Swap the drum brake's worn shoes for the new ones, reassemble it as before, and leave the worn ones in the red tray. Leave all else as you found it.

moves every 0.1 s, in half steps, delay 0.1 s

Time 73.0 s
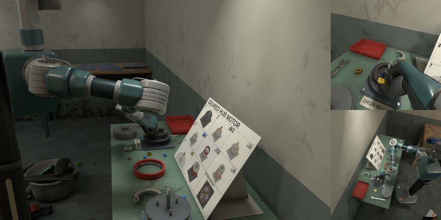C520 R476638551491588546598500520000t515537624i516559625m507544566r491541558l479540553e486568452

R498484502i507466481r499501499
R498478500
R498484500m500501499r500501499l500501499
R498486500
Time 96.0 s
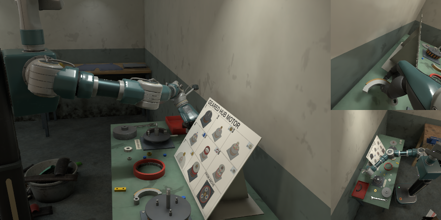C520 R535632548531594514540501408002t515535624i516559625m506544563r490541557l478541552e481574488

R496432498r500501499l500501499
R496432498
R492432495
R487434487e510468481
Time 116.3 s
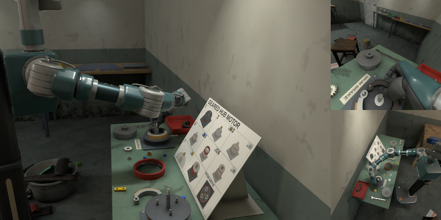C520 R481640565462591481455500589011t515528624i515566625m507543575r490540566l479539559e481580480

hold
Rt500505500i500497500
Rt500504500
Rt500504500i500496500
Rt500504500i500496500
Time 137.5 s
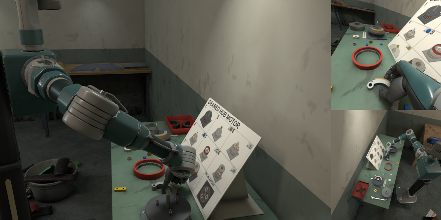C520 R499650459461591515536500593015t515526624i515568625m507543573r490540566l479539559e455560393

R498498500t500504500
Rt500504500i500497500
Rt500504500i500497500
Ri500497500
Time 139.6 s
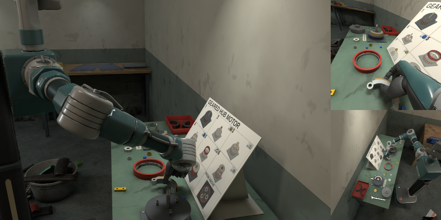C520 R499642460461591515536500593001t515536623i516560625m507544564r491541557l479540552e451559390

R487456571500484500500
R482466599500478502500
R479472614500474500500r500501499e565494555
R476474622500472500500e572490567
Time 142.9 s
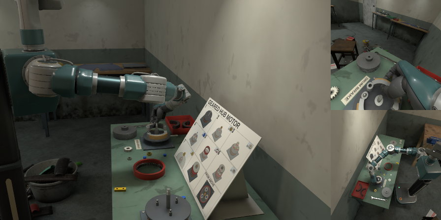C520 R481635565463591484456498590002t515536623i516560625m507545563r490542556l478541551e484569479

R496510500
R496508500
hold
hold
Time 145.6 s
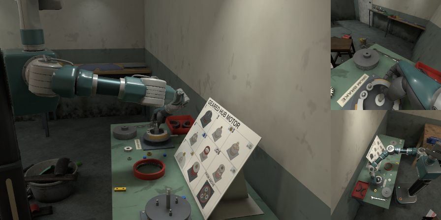C520 R481639565463592485461500592012t515527623i516566625m507543567r490541559l478540553e485569478

R490444479508500485500t500491501i499504500m499500505
R487438471508500481500t501491501m499501504r500499505l501499504
R488440463508502481500t505489501i500501500m500500502r500500502l500500502
R491452469508502483500t503490500i500501500m500501502r500500502l500500502e507456452
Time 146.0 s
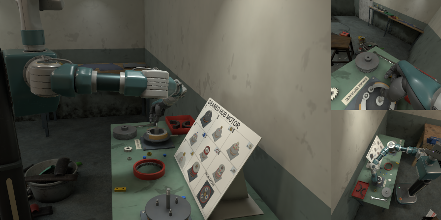C520 R480627561474596489460500592021t514521625i515570625m506543573r490540565l479539558e487558466

R493468485505500488500t501500500i500501500l500500501e501466474
R494486497503500494500t500505500m500500501
R496496502t499506500
hold
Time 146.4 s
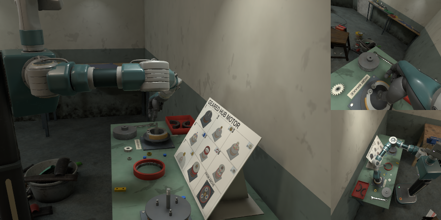C520 R480622557481598492461500592023t516519625i515571625m506543574r490540566l479539560e487553462

hold
hold
Rt500497500i500505501
Rt500487502i499516502
Rt500475500i500526500
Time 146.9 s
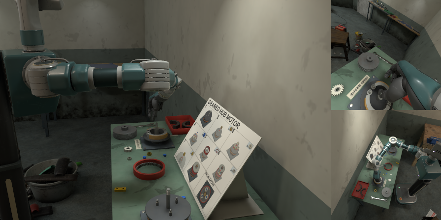C520 R480621558481598493461500592024t515520625i515575626m506543574r490540566l479539560e487553462

Rt500472498i500527497
Rt500480496
hold
Rt500497499
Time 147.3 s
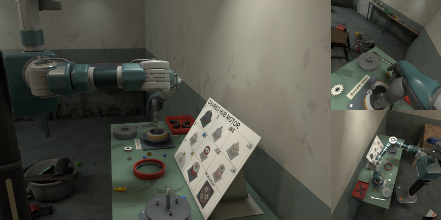C520 R480621558481598493461500592069t515489623i515604624m506543574r490540566l479539560e487553462

hold
hold
hold
hold
hold
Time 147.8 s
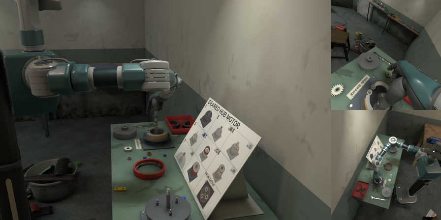C520 R480621558481598493461500592071t515488623i515605624m506543574r490540566l479539560e487553462

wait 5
R494504481500502500500t500502501i500498501
R490510461498504502500t500504501i500496501
R487514445498504504500
R486516438498506504500
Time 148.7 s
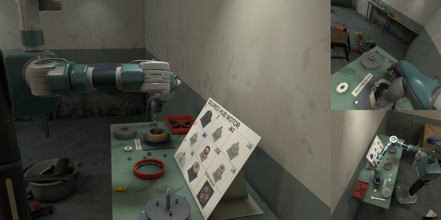C520 R479623550480598492463500593065t515491624i515599626m506543574r490540566l479539560e487554455

R486516436498506504500t500502501
R486516436500506504500t500507502i500497501m500500499r500500499l500500499e492500441
R484516436500506504500t500501500i500503499m500501500r499500500l501500500e490500441
R484516434498506504500t500502500i500501499r499500500
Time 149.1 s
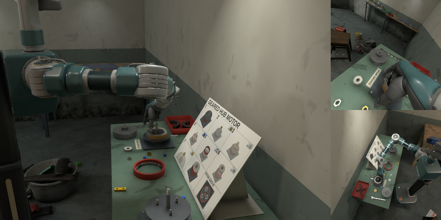C520 R476627536477597493468499595058t515496625i515595627m506543574r490540566l479539559e485554441

R484518434497506506500t500501499i500502499m500500501r500500501
R486518434497506506500t500503500i500499499r501500500
R486516436498506504500t500503499i500497498
R486516436498506504500t500503500i500498498
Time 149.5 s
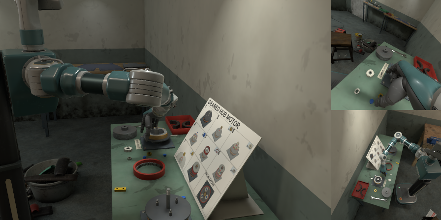C520 R473631522473596493472500596054t515499625i515592627m506544575r490540566l479539560e481556428

R486516434498506504500t500504500i500507498
R486516434497506506500t500505499i500512499
R486516436499506506500t500504498e469502443
R484516436500506504500t500504495
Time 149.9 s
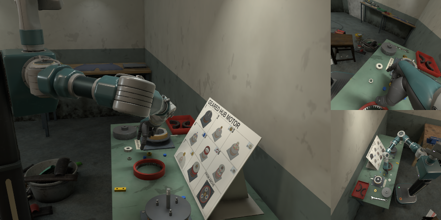C520 R470635507469595493477499597053t515504624i515601625m506544575r491540566l479539560e475558415

R486516436498506504500t500504493
R486516434498506504500t500506491
R486516434498506504500t500507493i500497501
R484518434497506506500t500507500i500489502m500500497r500500498l500500498
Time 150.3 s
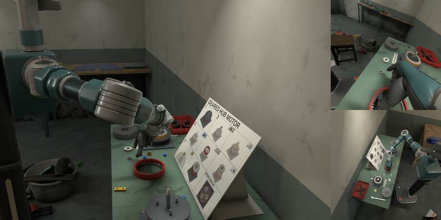C520 R468638493466594494482500598046t515512614i515601625m506544575r491540566l479539560e466559403

R486518434499506506500t500502496i500496500m500500499r499500500l499500500
R486516434500506504500t501504492i500495499l500500501
R486516436498506504500i500493493m500500501r500500501l500500501
R486516436498506504500i500490490m500500501
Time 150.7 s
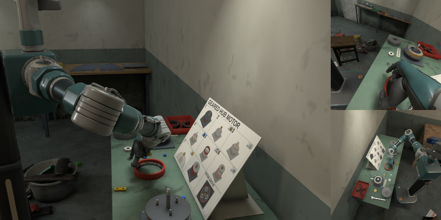C520 R465642478462592495487500599035t516517607i515590624m506544574r490540566l479539560e456560394

R486516436500506504500t500504499i500489484
R486516434500506504500t500505500i501489488
R486516434497506506500i501490493
R488516437497506506500i501490498
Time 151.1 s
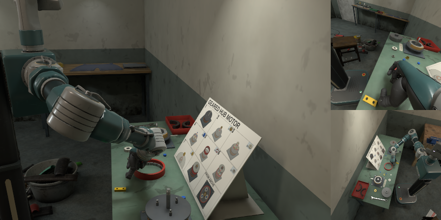C520 R462646464459591497491500600022t516522606i516575608m506544574r490540566l479539560e446559387

R487514447500506504500i501494499
R490510459500504502500i501495500
R492506477t500498499i500498499
R497502494t501504498i501493497m500500498r500500498l500500498
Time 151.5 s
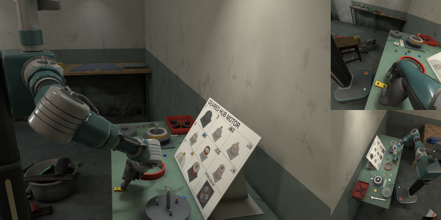C520 R460648455457590498494500600018t516522606i517567608m506544574r490540566l479539560e441558384

Rt501504500i500499500m500500501r499500500l501500500
Rm500500501
R498500502i500500501m500500501r500500501l500500501
R498512502500502500500i500501500
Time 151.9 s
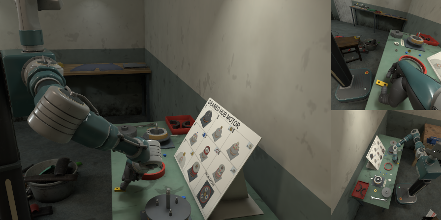C520 R461648455457590498494500600013t517526606i517566607m506543575r490540566l479539560e441558384

R498524500t500501500i500501500
R498528500
R500526500
R498522500
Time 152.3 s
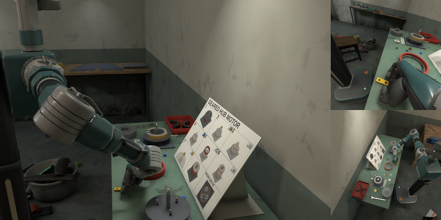C520 R461654455456590498495500600013t517527606i518567607m506543574r490540566l478539560e444559386

R498520502
hold
Rt500502501i500498501
Rt500504501i500496501
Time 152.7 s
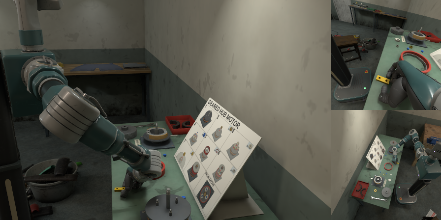C520 R461656455456590498495500600012t518528606i518566607m506543574r490540566l478539560e446559387

hold
Rt499504500i500495500
R496506498i500495500
hold
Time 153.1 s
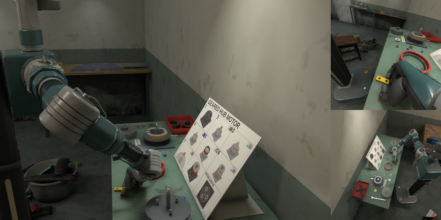C520 R461656455456590498495500600006t519532606i518561607m506543574r490540566l478539560e446559387

Rt499502501i500496501
Rt499503501i500496501
Rt499499500i500500501
Rt499501499i500499499m500500499r500500499l501500499
Rt500504498i501497498m500500497r500500497l501500497
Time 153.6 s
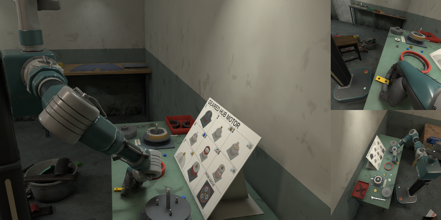C520 R461656455456590498495500600004t518532606i518559607m506543574r490540566l478539560e446559387

hold
Rt500504499i501495499m500500497r500500497l501500497
Rt499504499m500500497r500500497l501501497
Rm500500497r500500497
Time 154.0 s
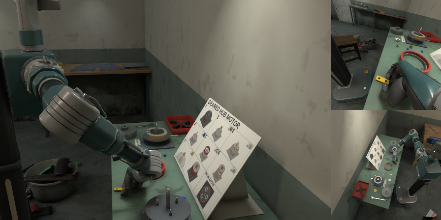C520 R461656455456590498495500600003t519533606i519559607m506543571r490540562l479539556e446559387

hold
Rm500500497r500501497l500500498
R496502500
R496484500m500500497r500501497l500500498
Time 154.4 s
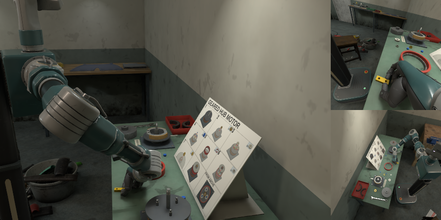C520 R461656455456590498495500600003t519534606i519559607m506543567r490541559l479540553e446559387

R498464502
R499448514500506500500m500501497r499501498l500501499
R501444532498514498500t500502499i500496498m500501499r499502499
R506454563499526490500i500497499m500501501r500501501l500501501
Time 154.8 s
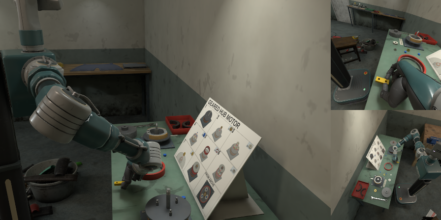C520 R461647458457590500500500600003t518534606i519559608m506544564r490542556l479541551e440558384

R511466590498538482500m500500503r500500502l500500502
R511474592498540482500r500499502
R508480581497534486500i501496498
R507484575497532486500t501503499
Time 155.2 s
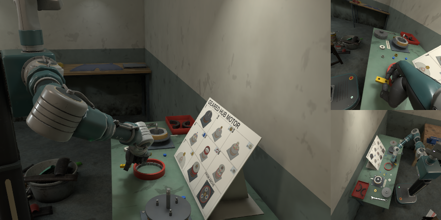C520 R464641476469595507526501596003t518534606i518559608m506544566r490541559l478541553e442557384

R509484575499532490500i501495497m500500499r500501499l500500499
R509482577500534496500t501504498i501494497m500500498r500501498l500501498
R509482577500534498500i500495497m500500497
R510482579500534498500t500502499i500497498m500500499l501500500
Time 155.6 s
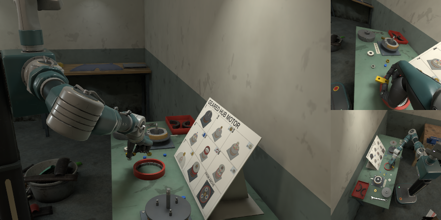C520 R467637493476596513549500587003t519533606i518558608m506544564r490542557l478541552e451560390

R512482586500538500500m500500502r500500501l501499502
R513480590500540500500r500500502
R514478602500544500500m500500502e574540584
R515474614502550500500r500499501l500500501
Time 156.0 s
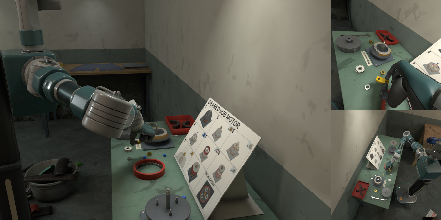C520 R470633513480596519572501570003t519533606i518559608m506544566r490542559l479541553e467566406

R516474620510554503500
R516474620517556508500t500503499i501496498
R515478612521552510500t500504499i501495498m500500499r500501499l500500499
R512482602519546508500t500504498m500500498r500501498l500501498e526542609
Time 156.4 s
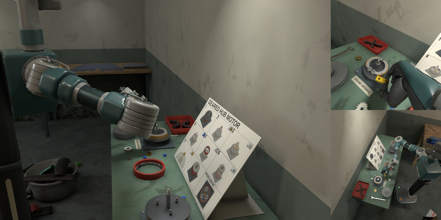C520 R475628539486592536593500537003t519533606i518558608m506544566r490541559l478541554e480577432

R507506573512534503500m500500497e514534584
R502538540506520501500m500501498r500501498l500501498e501532548
R500552516t500503499i501496498
R498548502t500502499i501497498m500500501r500500501l501499501
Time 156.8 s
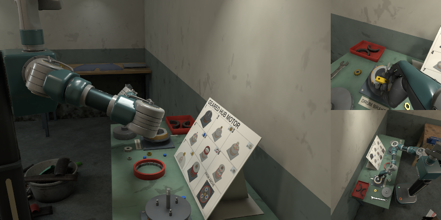C520 R476634550491590543598500520003t518533606i519558608m506545564r490543557l478542551e481584445

R498532500m500499503l501499502
Rr500499502l501499502
Ri500497499m500500502r500499502l500500502
hold
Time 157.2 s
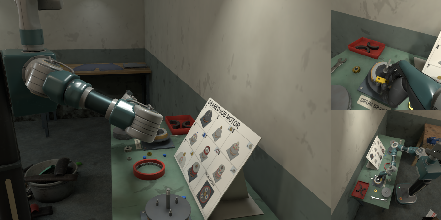C520 R477638550491590543598500520003t518533606i519559608m506544566r490542559l479541554e480587444

hold
R498502500500502496500
R500506502503504494500
R498508502502504496500
